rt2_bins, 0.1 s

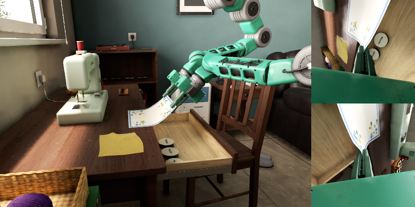R 272 -210 161, 70 0 -72, 72 0 70, 2. L 273 -34 162, 70 0 -72, -72 -1 -70, 2. Base. Camera 451 789 436, -13 -95 -28, -99 14 -2

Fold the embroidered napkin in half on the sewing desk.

0 135 128 132 129 142 129 255 135 128 132 128 141 129 255 128 128 128
